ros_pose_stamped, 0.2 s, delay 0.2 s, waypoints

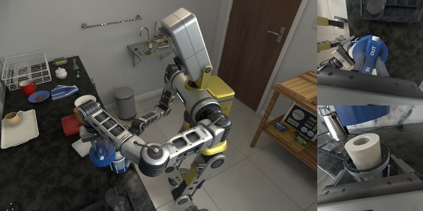R 451 49 62, 68 66 -31, 70 -72 1, 110. L 503 81 218, 0 0 -100, 100 -1 0, 31. Base. Camera 418 653 872, -23 -74 -64, -95 30 -1
right_pose: {position: {x: 0.4505, y: 0.0494, z: 0.0616}, orientation: {x: -0.749, y: -0.308, z: -0.544, w: 0.218}}
right_gripper: {position: 0.1100}
left_pose: {position: {x: 0.5026, y: 0.0815, z: 0.2179}, orientation: {x: 0.711, y: 0.704, z: 0.002, w: 0.000}}
left_gripper: {position: 0.0314}
base: {forward: 0.0000, left: 0.0000, turn_left: 0.000}

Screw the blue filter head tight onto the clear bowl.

right_pose: {position: {x: 0.4505, y: 0.0494, z: 0.0536}, orientation: {x: -0.742, y: -0.282, z: -0.569, w: 0.214}}
left_pose: {position: {x: 0.4456, y: 0.0471, z: 0.2199}, orientation: {x: 0.679, y: 0.734, z: 0.001, w: -0.002}}
left_gripper: {position: 0.0002}
